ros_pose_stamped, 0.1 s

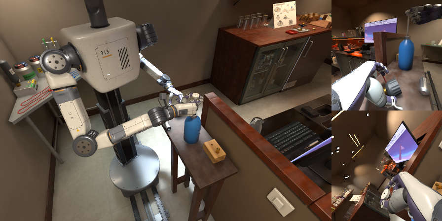R 420 222 324, -34 94 0, 94 34 0, 17, tips 14 25 124, 15 69 125, 6 45 63, -10 43 56, -22 42 51. L 200 320 67, 50 -47 -73, -85 -40 -33, 70, tips 15 -5 124, 24 -89 125, 6 -89 125, -10 -40 67, -21 -39 60. Base. Camera 812 -323 820, -56 50 -66, 68 73 -3
right_pose: {position: {x: 0.4200, y: 0.2224, z: 0.3242}, orientation: {x: -0.407, y: -0.578, z: -0.407, w: 0.579}}
right_gripper: {position: 0.0172}
right_thumb: {thumb_x: 0.0145, thumb_y: 0.0248, thumb_z: 0.1241}
right_index: {index_x: 0.0145, index_y: 0.0693, index_z: 0.1249}
right_middle: {middle_x: 0.0063, middle_y: 0.0448, middle_z: 0.0631}
right_ring: {ring_x: -0.0104, ring_y: 0.0431, ring_z: 0.0558}
right_little: {little_x: -0.0218, little_y: 0.0417, little_z: 0.0510}
left_pose: {position: {x: 0.2005, y: 0.3203, z: 0.0672}, orientation: {x: 0.752, y: -0.546, z: 0.367, w: 0.046}}
left_gripper: {position: 0.0697}
left_thumb: {thumb_x: 0.0150, thumb_y: -0.0045, thumb_z: 0.1243}
left_index: {index_x: 0.0237, index_y: -0.0893, index_z: 0.1253}
left_middle: {middle_x: 0.0063, middle_y: -0.0892, middle_z: 0.1253}
left_ring: {ring_x: -0.0100, ring_y: -0.0402, ring_z: 0.0666}
left_little: {little_x: -0.0215, little_y: -0.0391, little_z: 0.0599}
base: {forward: 0.0000, left: 0.0000, turn_left: 0.000}

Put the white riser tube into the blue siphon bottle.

right_pose: {position: {x: 0.4197, y: 0.2227, z: 0.2861}, orientation: {x: -0.407, y: -0.578, z: -0.407, w: 0.578}}
right_gripper: {position: 0.0018}
right_thumb: {thumb_x: 0.0161, thumb_y: 0.0363, thumb_z: 0.1214}
right_index: {index_x: 0.0166, index_y: 0.0582, index_z: 0.1224}
right_middle: {middle_x: 0.0063, middle_y: 0.0443, middle_z: 0.0631}
right_ring: {ring_x: -0.0101, ring_y: 0.0426, ring_z: 0.0560}
right_little: {little_x: -0.0213, little_y: 0.0414, little_z: 0.0516}
left_pose: {position: {x: 0.2005, y: 0.3204, z: 0.0672}, orientation: {x: 0.752, y: -0.546, z: 0.367, w: 0.046}}
left_gripper: {position: 0.0699}
left_thumb: {thumb_x: 0.0151, thumb_y: -0.0043, thumb_z: 0.1243}
left_index: {index_x: 0.0229, index_y: -0.0894, index_z: 0.1252}
left_middle: {middle_x: 0.0061, middle_y: -0.0888, middle_z: 0.1253}
left_little: {little_x: -0.0213, little_y: -0.0391, little_z: 0.0600}
base: {forward: -0.0001, left: 0.0000, turn_left: 0.000}
